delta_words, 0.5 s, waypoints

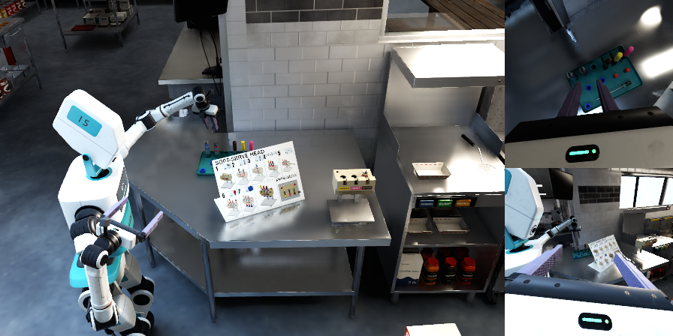R -414 954 1171, 34 7 94, 91 23 -34, 128. L -258 1148 2084, 14 92 37, 92 1 -39, 38. Base. Camera 1397, -2 56 83, 100 4 0

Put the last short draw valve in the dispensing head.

R right 0 L left 13 down 116 away 69 tipnear 1 cw 21 B500500500
